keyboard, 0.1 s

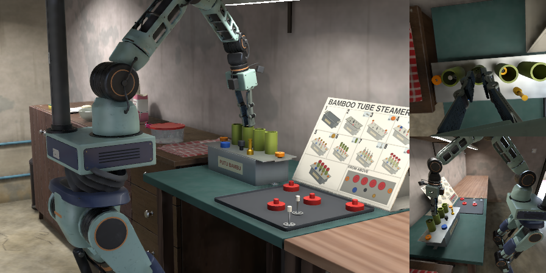R 150 315 2120, 17 97 15, 65 0 -76, 18. Base. Camera 1283, 0 17 98, 100 1 0

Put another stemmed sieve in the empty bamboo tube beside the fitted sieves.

> d1 r11 s3
